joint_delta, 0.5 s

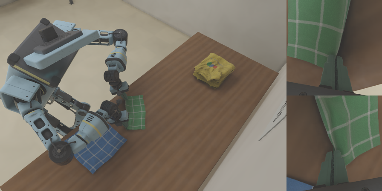R joints 107 42 -78 111 63 -80 -34, 554 -150 804, 35 14 -93, 91 20 37, 2. L joints 121 22 -96 112 -116 86 16, 503 46 803, 36 2 -93, -90 -23 -36, 2. Torso joints 314. Base. Camera 740 -746 1903, -9 60 -79, 98 20 4

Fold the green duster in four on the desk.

R494508499515489505508498 L497497497506494504509501
